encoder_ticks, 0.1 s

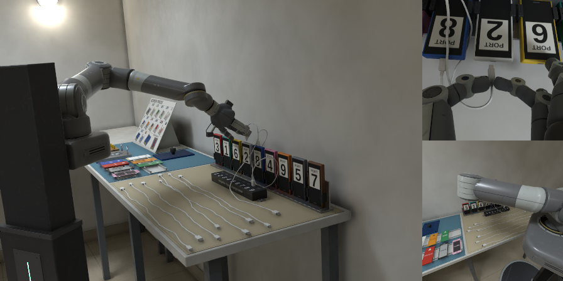R joints -30 79 -78 112 -35 -55 35, 681 -336 191, 61 -44 -66, 58 81 0, 4, tips 0 -16 158, 30 94 177, 0 12 161, -30 94 177. Torso joints 869. Base. Camera -991 -1081 537, 86 47 -19, 46 -88 -7
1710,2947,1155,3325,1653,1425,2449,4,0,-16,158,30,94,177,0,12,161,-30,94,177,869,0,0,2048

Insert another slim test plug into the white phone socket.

1720,2942,1161,3324,1666,1406,2438,0,0,-10,154,30,94,177,0,3,157,-30,94,177,869,0,0,2048
